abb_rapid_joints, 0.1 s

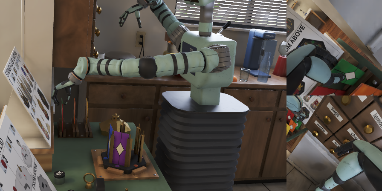R joints 129 97 -75 134 -110 106 -147, 346 -228 448, 0 0 -100, 100 0 0, 81, tips 13 -10 103, 18 89 104, 3 90 105. L joints 84 22 -75 48 74 -63 66, 687 50 118, 0 0 -100, -100 7 0, 18, tips 13 -24 105, 18 -55 105, 4 -54 105. Torso joints 265. Base. Camera 745 1551 649, -26 -92 -30, -96 24 11
T_ROB_R: MoveAbsJ [129.4,96.5,-75.0,133.6,-110.1,106.4,-146.8], vmax, fine, tool0;
T_ROB_R: g_MoveTo 80.6;
T_ROB_R: Set_thumb [12.6,-10.4,103.3];
T_ROB_R: Set_index [17.8,89.0,104.3];
T_ROB_R: Set_middle [3.4,89.6,105.3];
T_ROB_L: MoveAbsJ [84.2,21.9,-74.7,47.9,73.9,-63.0,66.4], vmax, fine, tool0;
T_ROB_L: g_MoveTo 17.6;
T_ROB_L: Set_thumb [13.2,-24.1,104.6];
T_ROB_L: Set_index [17.9,-54.7,105.0];
T_ROB_L: Set_middle [4.0,-54.0,105.3];
Set_torso [265.0];
Set_base [0.0,0.0,0.0];

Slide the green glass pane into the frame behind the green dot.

T_ROB_R: Set_thumb [12.6,-10.3,103.3];
T_ROB_L: MoveAbsJ [83.9,21.6,-74.8,47.6,73.4,-62.4,66.4], vmax, fine, tool0;
T_ROB_L: Set_thumb [13.3,-23.9,104.6];
T_ROB_L: Set_middle [4.0,-53.7,104.8];
Set_base [0.0,-0.1,0.0];
